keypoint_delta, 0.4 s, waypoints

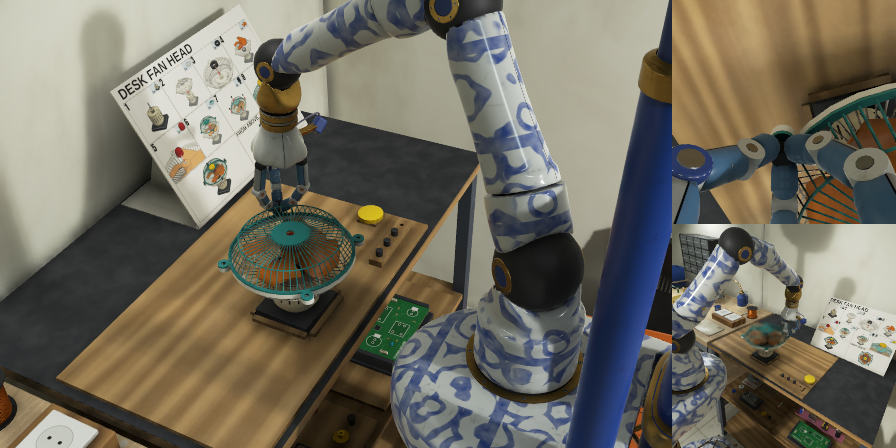R -127 808 1110, -8 100 -2, 26 0 -97, 6, tips 0 -12 145, 8 4 146, -9 6 146. Base. Camera 960, -2 61 79, 100 4 0

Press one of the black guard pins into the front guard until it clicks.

R500507500493501526507501475t500528481i466481468m533479469 B500500500
